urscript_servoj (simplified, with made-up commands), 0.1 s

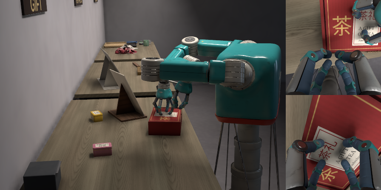R joints 92 30 -91 95 91 -72 -90, 427 -39 83, 3 1 -100, -99 12 -3, 50, tips 0 -32 123, 32 0 123, 0 32 123, -32 0 123. L joints 90 27 -77 124 -104 95 80, 325 37 144, 27 5 -96, 81 -56 20, 13, tips 0 13 123, 13 0 123, 0 -13 123, -14 0 123. Torso joints 450. Base. Camera -160 1715 665, 36 -90 -26, -93 -36 -3
right: servoj([1.6049, 0.5183, -1.5809, 1.6616, 1.5896, -1.2495, -1.5690])
right: rq_move(154)
right: set_thumb([0.000, -0.032, 0.123])
right: set_index([0.032, 0.000, 0.123])
right: set_middle([0.000, 0.032, 0.123])
right: set_ring([-0.032, 0.000, 0.123])
left: servoj([1.5654, 0.4783, -1.3442, 2.1588, -1.8170, 1.6497, 1.4025])
left: rq_move(228)
left: set_thumb([0.000, 0.013, 0.123])
left: set_index([0.013, 0.000, 0.123])
left: set_middle([0.000, -0.013, 0.123])
left: set_ring([-0.014, 0.000, 0.123])
set_torso([0.450])
set_base([0.000, 0.000, 0.0000])

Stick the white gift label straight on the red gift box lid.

right: servoj([1.5971, 0.5164, -1.5862, 1.6598, 1.5820, -1.2405, -1.5650])
right: rq_move(153)
right: set_middle([0.000, 0.033, 0.124])
right: set_ring([-0.031, 0.000, 0.123])
left: servoj([1.5653, 0.4787, -1.3442, 2.1536, -1.8173, 1.6479, 1.3971])
left: rq_move(229)
left: set_middle([0.000, -0.014, 0.123])
left: set_ring([-0.013, 0.000, 0.122])
set_base([0.000, 0.000, 0.0002])
